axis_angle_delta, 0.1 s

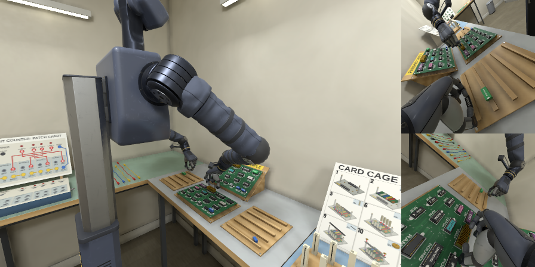R 444 42 38, 0 0 -100, -1 100 0, 21, tips 16 21 107, 17 71 107, 7 43 74, -10 41 66, -21 39 59. L 500 346 27, 0 0 -100, -2 100 0, 15, tips 17 -25 107, 17 -66 108, 6 -45 63, -10 -42 56, -22 -42 51. Base. Camera -169 -650 506, 60 78 -18, 79 -61 0

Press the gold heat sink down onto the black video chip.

right position: 0.0 0.0 -0.4; gripper: 2.1; thumb: 0.0 0.2 -0.1; index: 0.0 -0.2 0.0; middle: 0.0 0.0 -0.1; ring: 0.0 0.0 -0.1; little: 0.0 0.0 0.1
left gripper: 0.0; thumb: 0.0 -0.5 -0.2; index: 0.1 0.7 -0.3; middle: 0.0 0.0 0.0; ring: -0.1 0.0 0.0; little: 0.0 0.0 0.0
base: 0.0 0.0 0.0
